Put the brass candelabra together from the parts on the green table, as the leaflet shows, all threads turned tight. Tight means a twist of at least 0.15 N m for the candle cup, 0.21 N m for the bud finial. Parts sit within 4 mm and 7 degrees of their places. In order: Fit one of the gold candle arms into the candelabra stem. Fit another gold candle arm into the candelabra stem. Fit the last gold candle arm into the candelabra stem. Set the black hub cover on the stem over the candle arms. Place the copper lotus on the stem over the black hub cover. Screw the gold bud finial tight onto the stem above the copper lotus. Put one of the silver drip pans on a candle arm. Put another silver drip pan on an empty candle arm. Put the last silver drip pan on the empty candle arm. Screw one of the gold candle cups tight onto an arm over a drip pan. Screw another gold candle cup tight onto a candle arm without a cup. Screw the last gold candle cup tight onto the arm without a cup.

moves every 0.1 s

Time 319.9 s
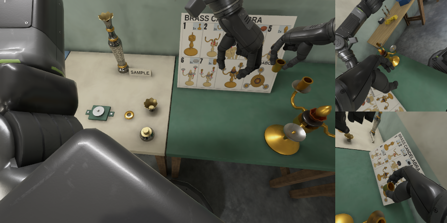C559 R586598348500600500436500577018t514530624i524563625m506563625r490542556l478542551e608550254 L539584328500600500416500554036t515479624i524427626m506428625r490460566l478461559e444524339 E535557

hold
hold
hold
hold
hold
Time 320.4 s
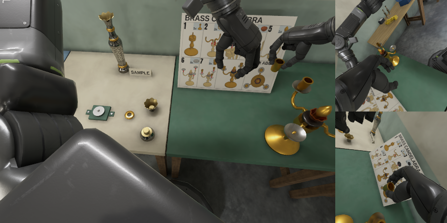C559 R586598349500600500436500577018t514530624i524563625m506563625r490542556l478542551e609549254 L539584329500600500416500554036t515479624i524427626m506428625r490460566l478461559e444524339 E535557

hold
hold
R499498493500497500500
R499498487500492500500
R499498476500485500500
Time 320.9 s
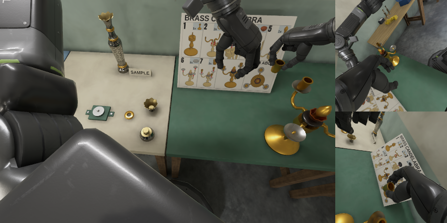C559 R585598347500600500433500574018t514530624i524563625m506563625r490542556l478542551e609550253 L539584328500600500416500554036t515479624i524427626m506428625r490460566l478461559e444524339 E535557

R499498466500478500500
R498496456500471500500
R498496449500466500500e514504481
R497496446500464500500e513503482
R497497446499463501500e511502482
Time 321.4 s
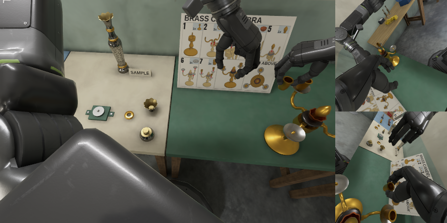C559 R584597327501600501406500535018t514530624i524563625m506563625r490542556l478542551e616552245 L539584329500600500416500554036t515479624i524427626m506428625r490460566l478461559e444524339 E535557

R496497446499463501500
R497497446499463500500t502530487r500501500
R497497448499465500500
R497499451499467500500
R497502461499474500500e505500490
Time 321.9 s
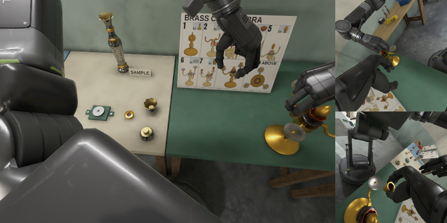C559 R583596302500600501403500477018t512530624i524563625m506563626r490543556l478542551e621554236 L539584329500600500416500554036t515479624i524427626m506428625r490460566l478461559e444524339 E535557

R498504471499481500500
R499504483499489500500
R499504491t505530488m500483492
R499502497499498500500
hold
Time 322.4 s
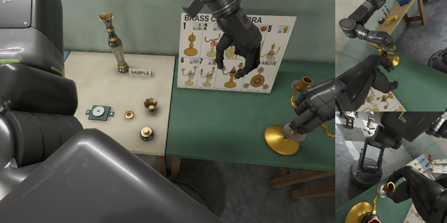C559 R583598294500600500409500459018t512530624i524563625m507563626r490543556l478542551e622554234 L539584329500600500416500554036t515479624i524427626m506428625r490460566l478461559e444524339 E535557

hold
R500499499
hold
Rt506530487
R500500499501500501500
R501501499501500502500
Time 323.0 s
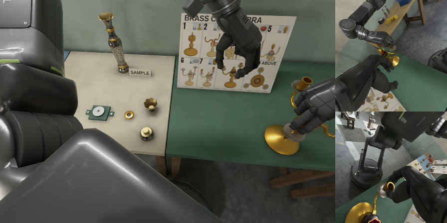C559 R583599294500600500409500459018t514530624i524563625m507563626r490543556l478542551e622555234 L539584329500600500416500554036t515479624i524427626m506428625r490460566l478461559e444524339 E535557

R501503499501500502500
R501504499
R500506499
R500506499500500501500
R499505499
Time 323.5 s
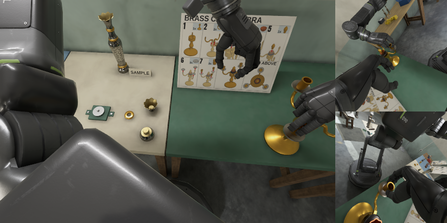C559 R583601294498600501409498459018t514530624i524563625m507563625r490543556l478542551e622556233 L539584329500600500416500554036t515479624i524427626m506428625r490460566l478461559e444524339 E535557

R500504499
hold
hold
R500500499500511499500t505525491i498486495m499486493
R500500499500523500500t504522493i498488496m499488495
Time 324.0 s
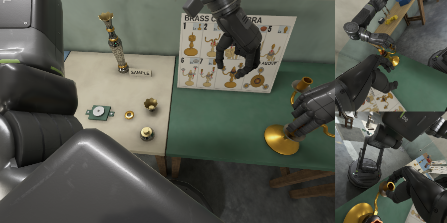C559 R583602294497600501407498462018t514530624i524563625m507563625r490543556l478542551e623557233 L539584329500600500416500554036t515479624i524427626m506428625r490460566l478461559e444524339 E535557

R501500499499538500500t504519495i498489497m499489496e513498465
R501500498499549500500t503517495i498490497m499490496
R501500498499556500500t503516495i498491497m499491496
R501500498499557501500t503515496e510493451
R500500498499554501500t503514496i498491497
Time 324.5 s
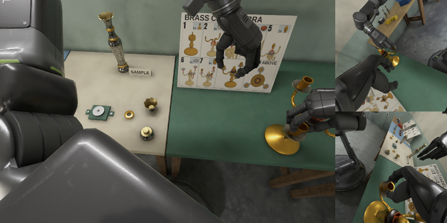C559 R583602294498600501408498539019t515530624i524564625m506563625r490543556l478542551e628555213 L539583329500600500416500554036t515479624i524427626m506428625r490460566l478461559e444524339 E535557

R500500499499552501500t502513497m500492497e504483464
R500500499499549501500i498491498
R500499498499545500500t502513497i499492498
R499500498499543500500
R499500499499544500500e500498499
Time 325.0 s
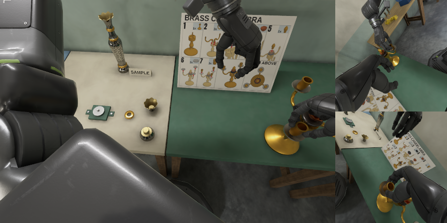C559 R583602294498600500463499593019t515529624i524564626m506563625r490543556l478542551e629549202 L539584329500600500416500554036t515479624i524427626m506428625r490460566l478461559e444524339 E535557

R499500499499545500500
R499500499499547500500
R499500499499551500500
R499500499499554500500
R499500499498556500500
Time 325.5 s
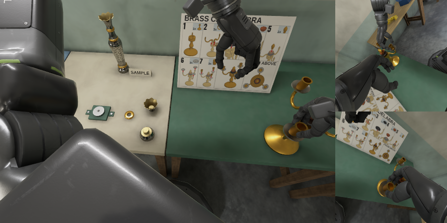C559 R583602294497600501542500591019t515529624i525564626m506563625r490543556l478542551e628549213 L539584329500600500416500554036t515479624i524427626m506428625r490460566l478461559e444524340 E535557

R499500500498557500500t502512497e485496560
R499500500498557500500m500493498e479488561
R498500500497557500500e474470557
R498500499497557500500e468456551 Le499500500
R499500499497557500500e463449544
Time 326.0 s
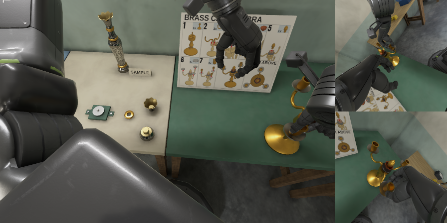C559 R583602294496600502598503519019t514528624i524563625m506563626r490543556l478542551e618539239 L539583329500600500416500554036t515479624i524427626m506428625r490460566l478461559e444524339 E535557

R499500499497557500500e461452537
R499499500497553500500t502508498i499496499m500496499e462456529
R499499500498544500500t500501500i500499500m500499500e470470521
R499499500499530500500t500499500i500501500m500501500
Rt501498500i500502500m500501500
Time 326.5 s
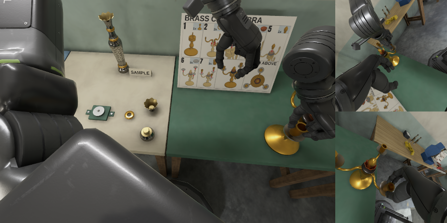C559 R583602294498600501583502445022t513527625i525564626m506565626r490543556l478542551e604523251 L539584329500600500416500554036t515479624i524427626m506428625r490460566l478461559e445524339 E535557

R500500499500505501500t501498500i500502500m500501500
Rt501497500i500503500m500502500
Rt500498500m500502499
R499499499500499500500
R499499499500490500500i500501500m500501500r500499502l500499502e499495498
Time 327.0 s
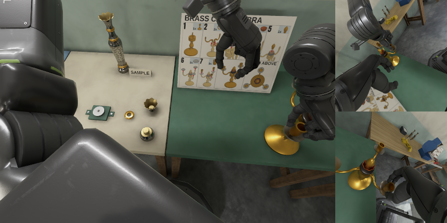C559 R583602294497600501581503441028t514524625i525567626m506567625r490543556l478542551e604523251 L539584329500600500416500554036t515479624i524427626m506428625r490460566l478461559e444524339 E535557

R500499499500478500500t501501500i499501500m500501500r500497504
R500499498501463500500r500498506l501498505
R500499497501451499500
R500499498502443499500r500500504l500500503e516490471
R500499498502442499500l500500502
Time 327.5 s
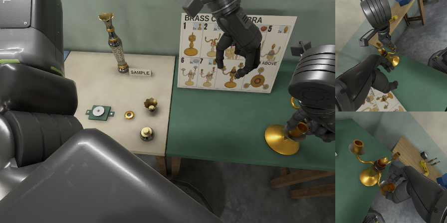C559 R583602294498600501600502501028t515525625i524568626m506568625r490540563l478540556e608519243 L539584329500600500416500554036t515479624i524427626m506428625r490460566l478461559e444524339 E535557

R500499498502442500500r500500502
R500499498501442500500r500500502l500500502e527503451
R501499498501442499500r500500502
R500499498502442499500l500500501e523509445
R500499498502444500500l501499501
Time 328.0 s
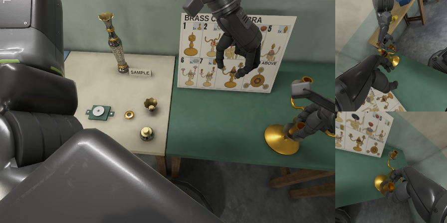C559 R583602294498600500563501578028t515525625i524568626m506568625r490540566l478540558e620521220 L539584329500600500416500554036t515479624i524427626m506428625r490460566l478461559e444524339 E535557

R501499499501446500500e511504456
R501499499501453500500e502496472
R501498500501463500500
R500498501501469500500
R500499501501472500500e504508494
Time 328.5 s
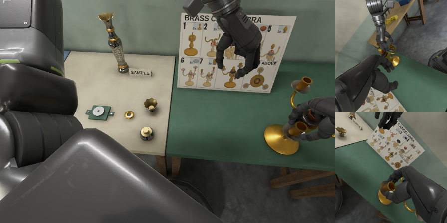C559 R583602294499600500484500599028t515525625i524568626m506568625r490540566l479539559e622520208 L539584329500600500416500554036t515479624i524427626m506428625r490460566l478461559e444524339 E535557

R501499500501471500500e511527493
R501499499501469500500e516543492
R500499499501467500500e515547496
R499499499501465500500e511545504
R499499499501457499500e508548514 Le500500500
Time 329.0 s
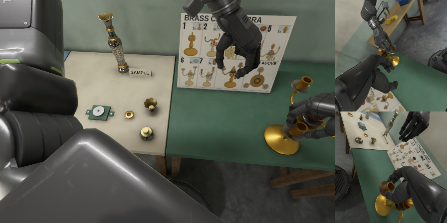C559 R583602294498600500442499582028t515525625i524568626m506568625r490540566l479539559e627537206 L539584329500600500416500554036t515479624i524427626m506428625r490460566l478461559e444524339 E535557

R500499500501448499500
R499500500501443500500
R499498501501441500500
R498499500501440500500e487506551
R499499499501440499500
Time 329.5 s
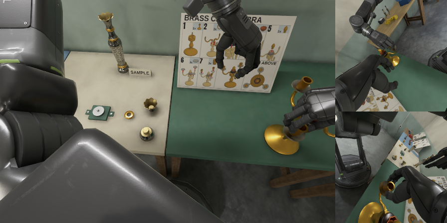C559 R583602294498600501400498497028t515525625i524568626m506568625r490540566l479539559e625550224 L539584329500600500416500554036t515479624i524427626m506428625r490460566l478461559e444524339 E535557

R499499499501441499500e480494549
R499499499501441498500
R499499500501441498500e476493544
R499499500501441498500t500504500i500496500m500497500e475481538
R500499500501442498500t500506500i500494500m500495500e475472532
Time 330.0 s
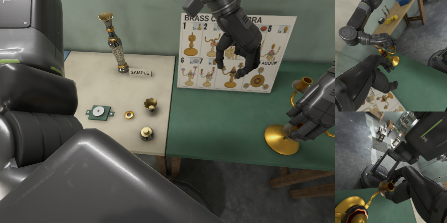C559 R583602294498600501447500415026t515526625i524567626m506568625r490540566l479539559e615547245 L539584329500600500416500554036t515479624i524427626m506428625r490460566l478461559e444524339 E535557

R500499499500443498500i500494500m500495500
R500499499500453499500t500500499i500499500m500498500
R500499499500466499500t500505499i499496499m500498499
R501499499500491499500t500511497i499493498m500496498r500500497l500500498
R501499499500514500500t501515496i499491497m500495497e502501498
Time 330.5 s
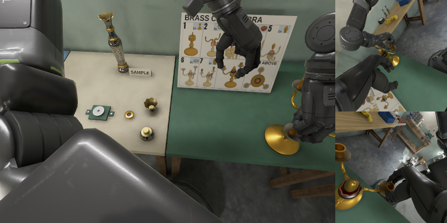C559 R583602294500600500510500400021t515529625i524565626m506564625r490540565l479539559e610541252 L539583329500600500416500554036t515479624i524427626m506428625r490460566l478461559e444524339 E535557

R501499499500537500500r500500497l501500497
R501499499501550500500m500494498r500500497e514505483
R500499498500557500500r500500497l501501498e518505476
R500499498500558501500r500500497l500500498
R500499498500559501500e522502465
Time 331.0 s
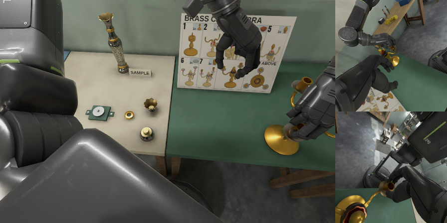C559 R583603294500600501436500423020t514530624i524564626m506564625r490540561l479540555e616544243 L539584329500600500416500554036t515479624i524427626m506428625r490460566l478461559e444524339 E535557

R500499498500559501500i498492498r500501497l500500498
R500499498500558500500e521496453
R500499498500558500500
R500499498500558500500t503513497r499501498l500501498e515492451
R500499499500558501500
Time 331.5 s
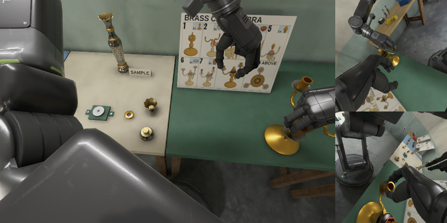C559 R583603294500600500401500510020t514530624i524564626m506564625r490541557l479540552e626542222 L539584329500600500416500554036t515479624i524427626m506428625r490460566l478461559e444524339 E535557

R499499499500556501500e506484457
R499499499500553501500r500502499l500501499
R499499499500546500500
R499499499500539500500e494471486
R499499499500533500500
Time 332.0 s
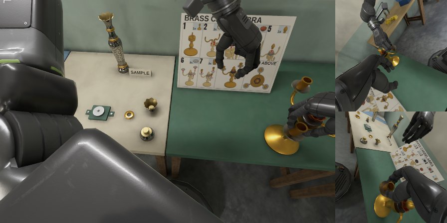C559 R583603294500600500440500580020t514530624i524564626m506564625r490543556l478542551e626532207 L539584329500600500416500554036t515479624i524427626m506428625r490460566l478461559e444524339 E535557

R499499499500531500500t504514497e492473497
R498500499500531500500e496487499
R498500499500531500500e501503500
R498499499500532500500e505516502
R499500499499535501500e507525507
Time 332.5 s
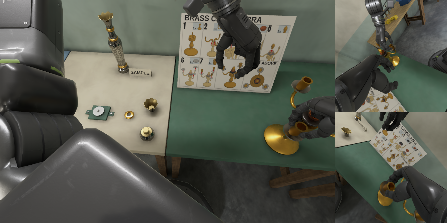C559 R583603294500600500482500598020t515530625i524564626m506564625r490543556l478542551e625528206 L539584329500600500416500554036t515479624i524427626m506428625r490460566l478461559e444524339 E535557

R499500499500543500500e505523518
R499500500500551500500
R499500500500557500500
R499499500499559500500e483493559
R499500500499559500500e477490561
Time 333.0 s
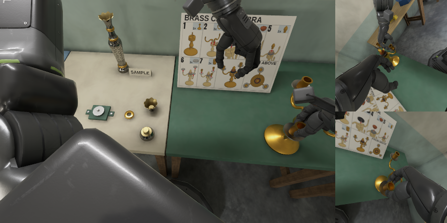C559 R583602294499600501565500576020t515530625i524565626m506564625r490543556l478542551e623532223 L539584329500600500416500554036t515479624i524427626m506428625r490460566l478461559e444524340 E535557

R499500501499559500500e472488559
R499500500499560500500
R499499500498560499500e470494548
R499500500498560500500e467484540
R500499500498557500500t503510497i499494498m500496498e467477531
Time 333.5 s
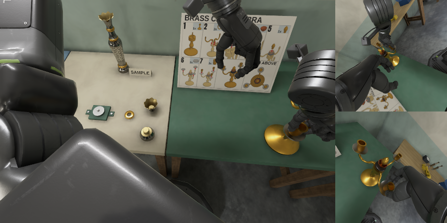C559 R583603294499600501600501498020t515529625i524564626m506564625r490543556l478542551e610527246 L539584329500600500416500554036t515479624i524427626m506428625r490460566l478461559e444524339 E535557

R500499500499548500500t501503500i500498500m500499500e472479522
R500499500499535500500t500499500i500501500m500501500e482489514
R499499499500519500500t501499500i500502500m500501500
R499500498499508501500t501498500i500503500m500501500
R499499498t501498500i500503500m500502500
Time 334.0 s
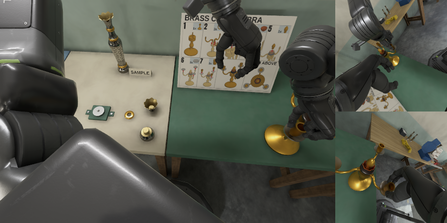C559 R583603294500600501581501441024t514527625i524566626m506567625r490543556l478542551e602522252 L539584329500600500416500554036t515479624i524427626m506428625r490460566l478461559e444524339 E535557

Rt500497500i500503500m500503500
hold
Ri500501500m500500499r500498504l500498504
R500499499500497500500t501500500i500499500m500499500r500499503l500499503
R500499499500488500500t501501499r500498507l501498506
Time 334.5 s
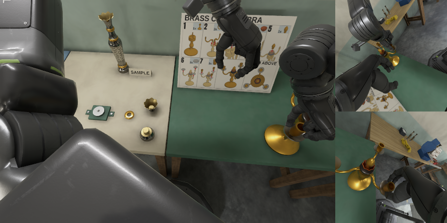C559 R583603294499600500582501442029t514524625i524569626m506568625r490542559l478540553e602522252 L539584329500600500416500554036t515479624i524427626m506428625r490460566l478461559e444524339 E535557

R500499498501476500500r500499504l501500503
R500499498501460500500r500500504l500500503e507490485
R500499498501449500500r500500502l500500502
R501499498501443499500r500500502
R500499498501442500500r500500502e522493463
